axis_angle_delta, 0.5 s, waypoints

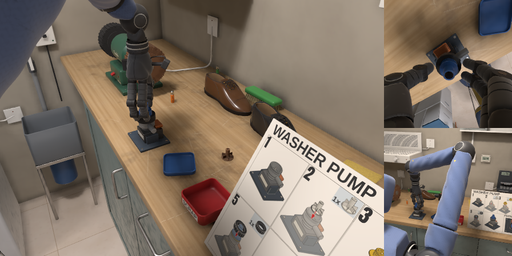R 657 86 113, 0 -1 -100, -61 -80 0, 59, tips 0 -41 177, 15 40 178, -15 40 178. Base. Camera 385 -710 559, 40 74 -53, 87 -49 -2

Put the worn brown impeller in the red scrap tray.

position: 3.2 -4.1 5.7; rotation: -0.49 -0.49 0.72 12.2; gripper: 6.0; thumb: 0.0 0.0 0.0; index: 0.0 0.0 0.0; middle: 0.0 0.0 0.0
